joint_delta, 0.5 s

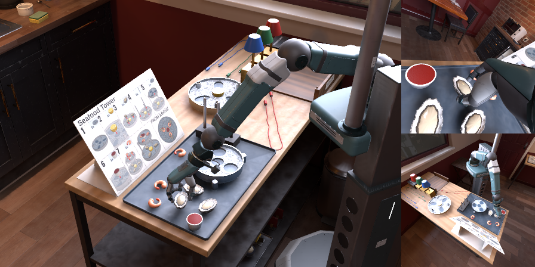R joints -85 64 76 2 12, 95 699 891, -12 3 -99, 25 97 0, 26, tips 15 18 125, 15 75 125, 6 44 70. Torso joints 744. Base. Camera -990 1106 2016, 73 -33 -60, -41 -91 -1

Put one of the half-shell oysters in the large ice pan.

R581402587515503485t500507499i501493499m500500496 B500500500
